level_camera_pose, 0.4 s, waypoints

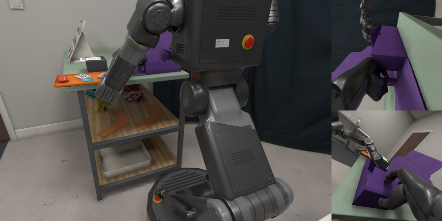R 76 224 1270, -45 89 -8, -88 -46 -15, 53, tips 15 12 125, 23 79 125, 7 81 126, -10 40 66, -21 39 59. L -150 294 1207, -13 61 78, -84 34 -41, 0, tips 8 -38 107, 19 -50 108, 7 -46 61, -10 -43 56, -22 -42 51. Base. Camera 1148, 1 44 90, 100 -2 0
R519556567455589492412454485053t500500500i500500500m500500500r500500500l500500500 L463574552487561578416534459000t500500500i500500500m500500500r500500500l500500500 B500500500

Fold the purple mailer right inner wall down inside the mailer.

R515562567465593492409464478053t500502500i501502501m500498500 L463576552488563576416534458000t512480486i504514488m500501503l501501500
